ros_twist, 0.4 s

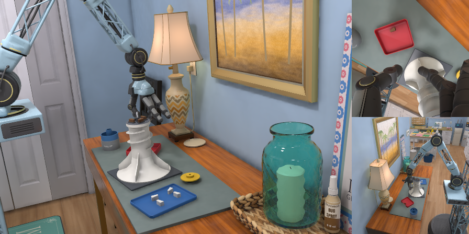R 611 -82 978, 0 0 -100, 45 -89 0, 36, tips 0 -31 176, 30 120 162, 0 28 178, -30 120 161. Camera -22 -1596 1414, 45 85 -26, 87 -49 -8

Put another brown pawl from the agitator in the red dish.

twist: {linear: {x: -0.078, y: -0.183, z: 0.177}, angular: {x: 0.01, y: 0.01, z: -0.57}}
gripper: {position: 0.036}
thumb: {thumb_x: 0.000, thumb_y: 0.000, thumb_z: 0.000}
index: {index_x: 0.000, index_y: 0.005, index_z: -0.003}
middle: {middle_x: 0.000, middle_y: 0.000, middle_z: 0.000}
ring: {ring_x: 0.000, ring_y: 0.002, ring_z: -0.001}
